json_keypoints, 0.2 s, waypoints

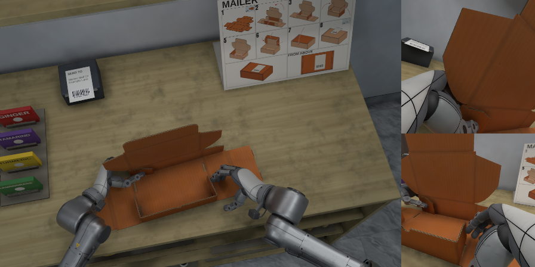R 515 -196 49, 1 58 -82, 99 12 9, 69, tips 12 8 134, 24 95 135, 7 93 135, -11 94 131. L 638 20 44, 10 -89 -45, -99 -4 -14, 2, tips 16 -34 133, 24 -52 135, 3 -51 135, -11 -51 129. Base. Camera 162 -68 1298, 40 -8 -91, -20 -98 0
{"right": {"points": [513.6, -265.4, 146.8, 470.5, -201.4, 44.5, 558.9, -191.0, 52.8], "thumb": [11.7, 8.3, 134.0], "index": [24.4, 94.6, 135.0], "middle": [6.7, 93.4, 134.8], "ring": [-11.3, 94.1, 131.4]}, "left": {"points": [626.4, 125.7, 98.3, 627.7, 19.1, 42.3, 649.0, 19.9, 45.3], "thumb": [15.9, -33.7, 132.6], "index": [23.8, -52.1, 135.0], "middle": [3.4, -50.7, 135.2], "ring": [-11.4, -50.7, 129.1]}, "base": [0.0, 0.0, 0.000]}

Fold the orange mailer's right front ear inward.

{"right": {"points": [514.5, -247.5, 145.9, 477.0, -183.0, 44.3, 552.8, -173.5, 51.4], "thumb": [13.1, 14.8, 134.0], "index": [24.5, 88.6, 135.0], "middle": [6.7, 85.7, 135.4], "ring": [-11.3, 86.5, 131.4]}, "left": {"points": [626.0, 123.6, 88.8, 627.6, 17.6, 31.8, 647.4, 18.3, 34.5], "thumb": [18.8, -62.1, 121.7], "index": [20.0, -33.6, 126.8], "middle": [5.0, -40.6, 129.9], "ring": [-11.3, -50.7, 128.8]}, "base": [0.0, 0.0, -0.001]}
